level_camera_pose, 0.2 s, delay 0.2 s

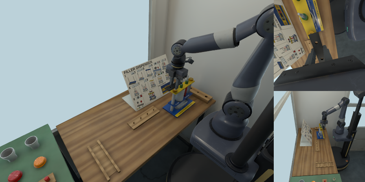R 200 512 699, -1 100 0, 64 1 -76, 27. Base. Camera 778, -2 62 79, 100 3 0
R550628425499600500564501424027 B500500500

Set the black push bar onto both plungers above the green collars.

R569622437500600501565501424022
